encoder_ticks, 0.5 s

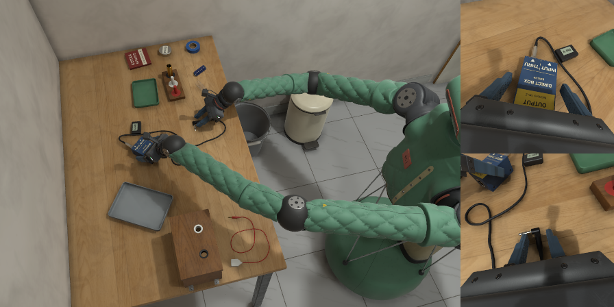R joints 37 46 -23 104 -137 74 20, 897 -410 20, 71 9 -70, 13 -99 0, 36. L joints 91 -6 -102 39 -90 36 13, 1112 -275 38, 58 -44 -68, -60 -80 0, 98. Torso joints 478. Camera 882 631 1457, -6 -51 -86, -99 10 1
2472,2574,1786,3237,485,2888,2281,36,3083,1974,882,2495,1028,2458,2200,98,478

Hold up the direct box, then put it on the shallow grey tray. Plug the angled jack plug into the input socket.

2471,2573,1785,3236,482,2886,2281,36,3066,1952,891,2447,1039,2455,2166,98,478
